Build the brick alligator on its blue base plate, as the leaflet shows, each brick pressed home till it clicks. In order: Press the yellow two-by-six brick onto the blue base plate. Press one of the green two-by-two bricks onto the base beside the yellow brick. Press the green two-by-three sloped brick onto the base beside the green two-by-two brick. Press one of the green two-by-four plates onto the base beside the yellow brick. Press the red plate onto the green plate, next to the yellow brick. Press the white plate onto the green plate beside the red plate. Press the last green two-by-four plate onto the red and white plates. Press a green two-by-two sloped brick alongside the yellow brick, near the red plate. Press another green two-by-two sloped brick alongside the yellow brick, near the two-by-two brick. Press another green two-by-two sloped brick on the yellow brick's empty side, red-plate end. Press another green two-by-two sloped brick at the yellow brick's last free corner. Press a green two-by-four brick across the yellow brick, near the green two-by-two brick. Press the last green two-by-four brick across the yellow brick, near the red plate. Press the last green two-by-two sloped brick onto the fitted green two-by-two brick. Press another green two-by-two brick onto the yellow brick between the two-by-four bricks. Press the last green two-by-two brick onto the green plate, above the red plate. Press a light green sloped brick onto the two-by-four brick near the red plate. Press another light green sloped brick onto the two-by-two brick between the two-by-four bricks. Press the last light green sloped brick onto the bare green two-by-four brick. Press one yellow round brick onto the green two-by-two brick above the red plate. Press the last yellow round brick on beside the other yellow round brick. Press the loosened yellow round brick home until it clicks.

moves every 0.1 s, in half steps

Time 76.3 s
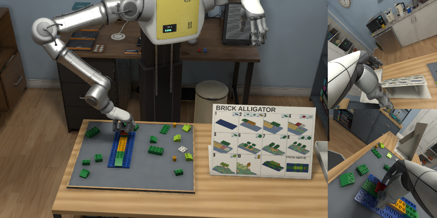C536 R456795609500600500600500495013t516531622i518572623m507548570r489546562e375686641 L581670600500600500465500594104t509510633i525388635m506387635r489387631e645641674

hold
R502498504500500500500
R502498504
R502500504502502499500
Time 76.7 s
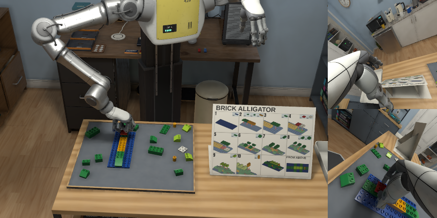C536 R456796609500600500600499494013t516531622i518572623m507548570r489546562e375686641 L581671600500600500465500594104t509510633i525388635m506387635r489387631e645641674

R501502502512506497500
R501506502518508496500e520492466
R501510502513504499500
R501514502
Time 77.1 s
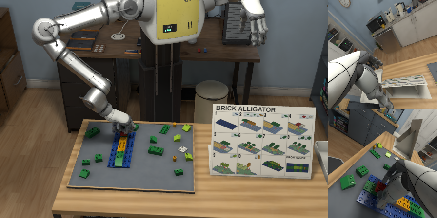C536 R456797610503600509599498490013t516531622i518572623m507548570r489546562e378685637 L581671600500600500465500594104t509510633i525388635m506387635r489387631e645641674

R501514502
R500510500
R500508500
R503506501
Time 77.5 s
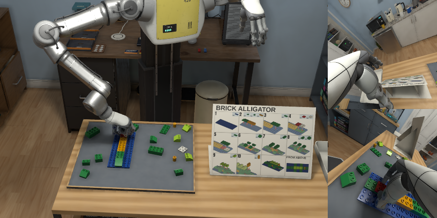C536 R456800609503600509599498490013t516531622i518572623m507548570r489546562e378687637 L581670600500600500465500594104t509510633i525388635m506387635r489387631e645641674

R503504501
hold
hold
R501504502
R501508502
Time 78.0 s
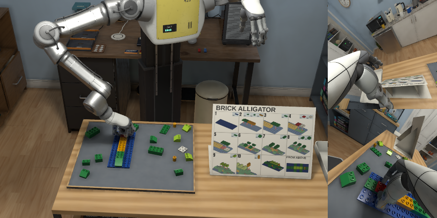C536 R456801609503600509599498490013t516530622i518572623m507548570r489546562e378687636 L581671600500600500465500594104t509510633i525388635m506387635r489387631e645641674

hold
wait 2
R501502502t501510498i501492498m500500501
R502496504t501510498i501491498
Rt500503499i500497499m500499500
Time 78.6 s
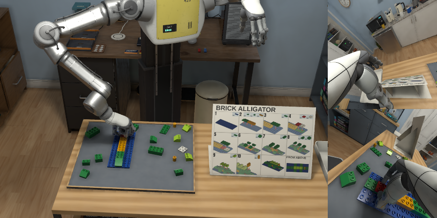C536 R456801609503600509599498490013t516530622i518571623m507548570r489546562e378687637 L581671600500600500465500594104t509510633i525388635m506387635r489387631e645641674

Rt500499499i500500499m500500499
Ri500501499
Rt500498500i500502500
Rt500498500m500500501
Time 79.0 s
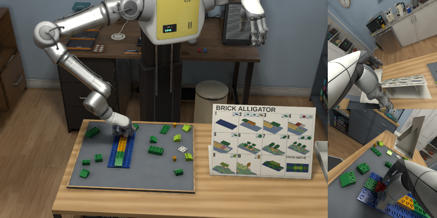C536 R456801609503600509599498490015t516529621i518572622m507548569r489546562e378687637 L581671600500600500465500594104t509510633i525388635m506387635r489387631e645641674

R501498502t499495501i499504501m500499505r500499504
Rm500499508r500499506
Rm500499508r500498507
Rr500499505
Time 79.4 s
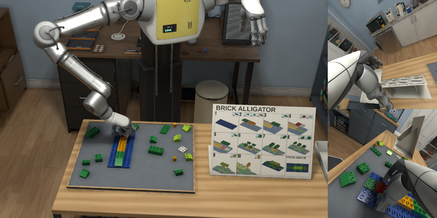C536 R456801609503600509599498490020t515525622i517576623m507547577r489544568e378687637 L581671600500600500465500594104t509510633i525388635m506387635r489387631e645641674

Ri500501500m500500503
R502494504
R501492502498502501500r500500501
R501488502490502502500
